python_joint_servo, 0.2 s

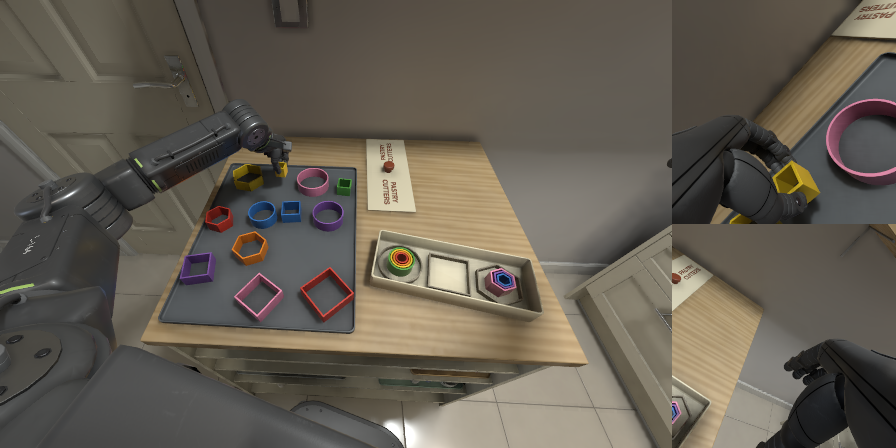R joints -6 124 23 118 -78 57 -136, 466 -293 321, 0 0 -100, 100 0 0, 81, tips 13 -10 103, 18 89 104, 3 90 105, -11 90 102, -24 88 86. L joints 61 55 -62 86 51 -63 40, 622 344 72, 0 1 -100, -99 -14 0, 21, tips 13 -22 104, 20 -56 105, 5 -56 105, -8 -33 50, -18 -33 46. Torso joints 705. Base. Head 18 51. Camera 126 24 530, 60 20 -77, 32 -95 0
right.servo_j([-0.108, 2.167, 0.397, 2.064, -1.363, 0.995, -2.374])
right.gripper.move(0.081)
right.move_thumb(0.013, -0.010, 0.103)
right.move_index(0.018, 0.089, 0.104)
right.move_middle(0.003, 0.090, 0.105)
right.move_ring(-0.011, 0.090, 0.102)
right.move_little(-0.024, 0.088, 0.086)
left.servo_j([1.072, 0.963, -1.079, 1.507, 0.884, -1.099, 0.698])
left.gripper.move(0.021)
left.move_thumb(0.013, -0.022, 0.104)
left.move_index(0.020, -0.056, 0.105)
left.move_middle(0.005, -0.056, 0.105)
left.move_ring(-0.008, -0.033, 0.050)
left.move_little(-0.018, -0.033, 0.046)
torso.move(0.705)
base.move(0.000, 0.000, 0.000)
head.move(0.321, 0.883)

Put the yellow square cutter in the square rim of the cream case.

left.servo_j([1.079, 0.957, -1.078, 1.645, 0.950, -1.122, 0.601])
left.gripper.move(0.007)
left.move_thumb(0.014, -0.037, 0.100)
left.move_index(0.019, -0.049, 0.104)
left.move_middle(0.005, -0.049, 0.103)
left.move_ring(-0.008, -0.034, 0.049)
left.move_little(-0.018, -0.033, 0.044)
